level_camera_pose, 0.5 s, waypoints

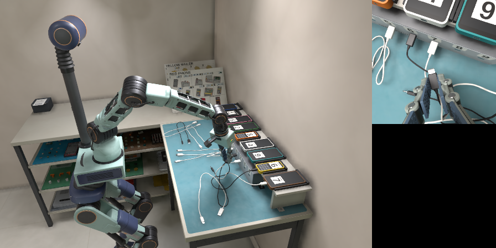R 169 769 1017, 20 96 21, 73 0 -69, 16. Base. Camera 871, -2 49 87, 100 4 0
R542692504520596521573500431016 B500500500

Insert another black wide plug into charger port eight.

R553698501528596506521500402000
